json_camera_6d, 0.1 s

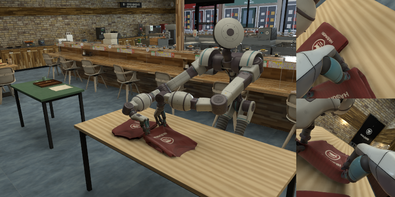R -6 262 1938, 33 94 -1, 61 -22 -76, 0, tips 21 43 154, 31 63 155, 5 62 154. L 124 219 2059, 33 94 -2, 61 -22 -76, 1, tips 22 -43 154, 30 -64 155, 9 -64 155. Base. Camera 909, -4 -95 -30
{"right": {"position": [-0.006, 0.262, 1.938], "rotation": [0.720, -0.240, 0.651, 0.612, -0.223, -0.759], "gripper": 0.000, "thumb": [0.021, 0.043, 0.154], "index": [0.031, 0.063, 0.155], "middle": [0.005, 0.062, 0.154]}, "left": {"position": [0.124, 0.219, 2.059], "rotation": [0.721, -0.241, 0.650, 0.610, -0.225, -0.760], "gripper": 0.001, "thumb": [0.022, -0.043, 0.154], "index": [0.030, -0.064, 0.155], "middle": [0.009, -0.064, 0.155]}, "base": [0.000, 0.000, 0.000]}

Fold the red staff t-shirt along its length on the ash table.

{"right": {"position": [-0.009, 0.264, 1.942], "rotation": [0.720, -0.242, 0.650, 0.620, -0.197, -0.760], "gripper": 0.000, "thumb": [0.026, 0.085, 0.135], "index": [0.028, 0.036, 0.142], "middle": [0.007, 0.050, 0.148]}, "left": {"position": [0.122, 0.221, 2.064], "rotation": [0.721, -0.243, 0.649, 0.618, -0.198, -0.761], "gripper": 0.000, "thumb": [0.026, -0.085, 0.135], "index": [0.028, -0.037, 0.142], "middle": [0.007, -0.051, 0.148]}, "base": [0.000, 0.000, 0.000]}
